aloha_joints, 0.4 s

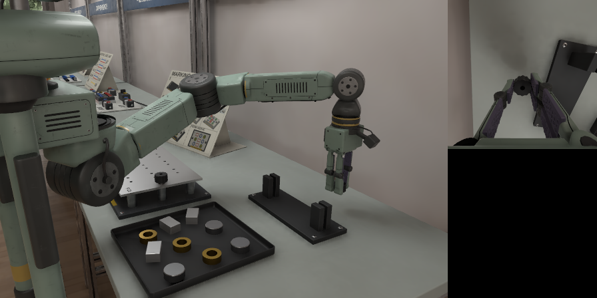R joints -19 107 89 78 73 95 30, 771 -213 932, 0 0 -100, -100 0 0, 30. Torso joints 612. Base. Camera 9 -705 1305, 59 74 -31, 78 -63 0
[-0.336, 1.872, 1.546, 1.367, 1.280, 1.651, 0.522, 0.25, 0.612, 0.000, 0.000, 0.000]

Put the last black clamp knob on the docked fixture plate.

[-0.482, 1.957, 1.473, 1.455, 1.199, 1.702, 0.361, 0.17, 0.612, 0.000, 0.000, 0.000]
